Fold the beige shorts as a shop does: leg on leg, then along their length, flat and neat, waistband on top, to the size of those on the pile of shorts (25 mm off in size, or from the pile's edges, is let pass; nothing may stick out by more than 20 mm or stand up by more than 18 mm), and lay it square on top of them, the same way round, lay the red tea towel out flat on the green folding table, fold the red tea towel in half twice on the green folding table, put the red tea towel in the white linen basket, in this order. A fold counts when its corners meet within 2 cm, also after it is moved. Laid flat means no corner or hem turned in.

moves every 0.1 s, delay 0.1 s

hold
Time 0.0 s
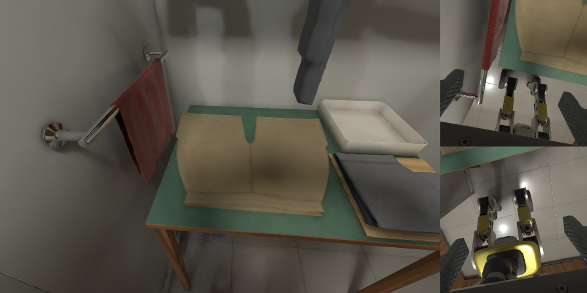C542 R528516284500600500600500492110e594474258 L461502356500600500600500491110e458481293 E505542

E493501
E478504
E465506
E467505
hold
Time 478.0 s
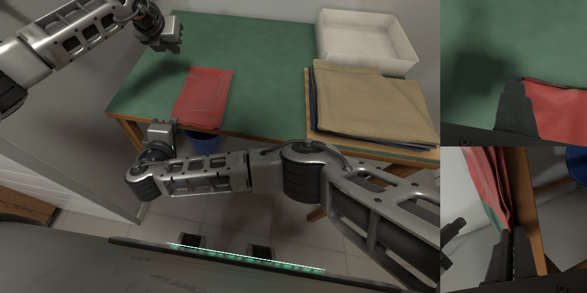C558 R467605340507533594492594467004e533570285 L466588393523583551597486479000e409549309 E509558

hold
hold
R500501498
R499501496
R498501494
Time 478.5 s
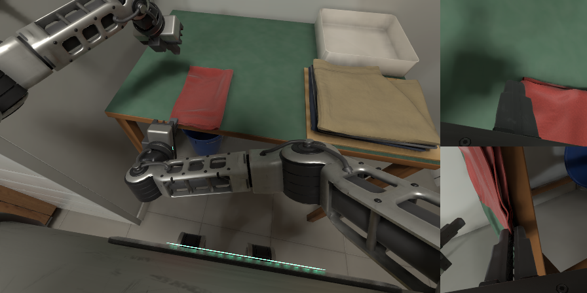C558 R467606339507534594492594466004e533570285 L466588393523583551597486479000e409549309 E509558

R496500492
R496500491
R497500492
R498500493
R498500495e499506495
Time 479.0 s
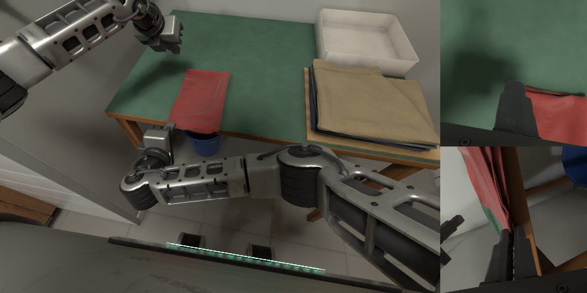C558 R465606335507534594492594466004e532571284 L466588393523583551597486479000e409549309 E509558

R498500497
R500500499
hold
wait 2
R500500500500500500510
R500500501500500500509
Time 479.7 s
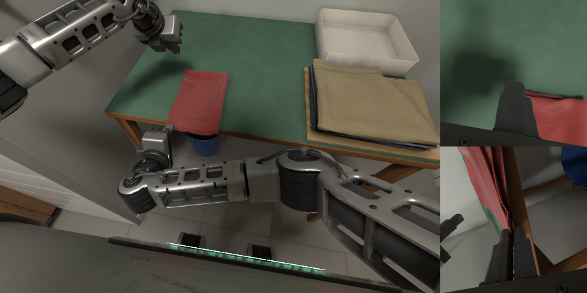C558 R465606334507534594492594466004e532573283 L466588393523583551597486479000e409549309 E509558

hold
hold
R500501500500500500515
R501502501
R502504501500500500516
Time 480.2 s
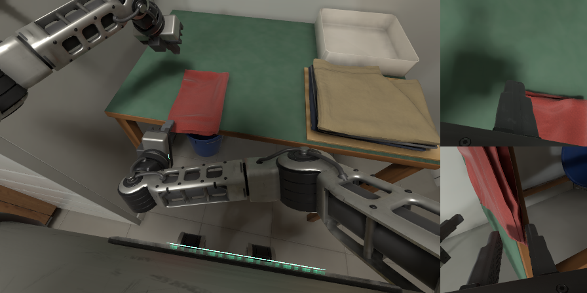C558 R465606335507534594492594466028e532573283 L466588393523583551597486479000e409549309 E509558

R505504502498500498500
R506503503496499497508
R508503507497499498500
R509503511
R508504511
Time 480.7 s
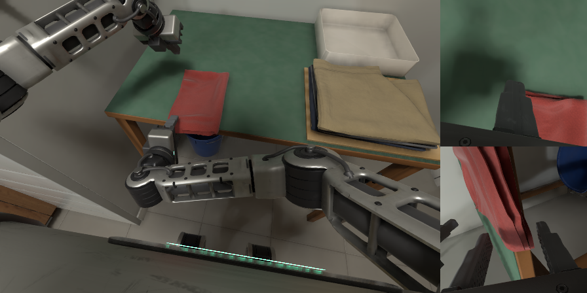C558 R468608337507538592496593463052e534572284 L466588393523583551597486479000e409549309 E509558

R506505508
R503506504
R501507501
R500505500
hold
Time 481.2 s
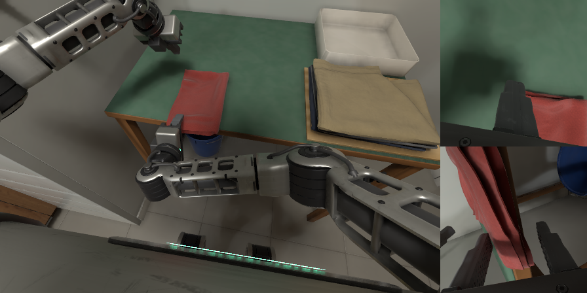C558 R470611340507538592495593463052e536573284 L466588393523583551597486479000e409549309 E509558

hold
R500501500
R500502500
R499502500
hold
hold
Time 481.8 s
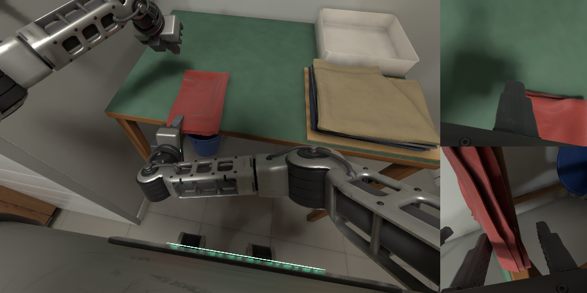C558 R470612340507537592496593463052e536573284 L466588393523583551597486479000e409549309 E509558

hold
R500501500
hold
R500501500
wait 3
R500501500
hold
hold
R500501500
hold
hold
